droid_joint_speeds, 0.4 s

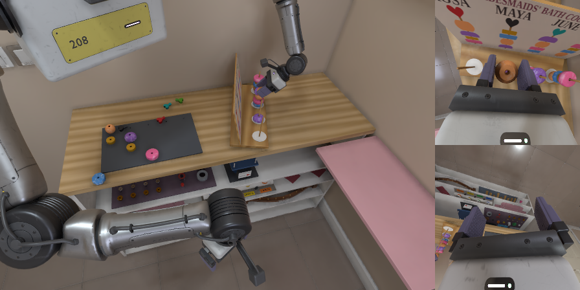R joints 43 14 -63 82 44 -93 55, 506 -42 1082, 0 0 -100, 0 -100 0, 94. L joints 2 83 -61 88 114 -66 26, 141 533 1038, -50 -45 -74, -67 75 0, 42. Torso joints 662. Base. Camera 630 -195 1679, -46 45 -76, 69 73 1

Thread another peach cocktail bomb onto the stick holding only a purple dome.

[0.00, 0.00, 0.00, 0.00, 0.00, 0.00, 0.00, 0.00, 0.01, -0.08, 0.01, -0.14, 0.00, -0.03, -0.04, 0.59, 0.000, 0.000, 0.000, 0.000]
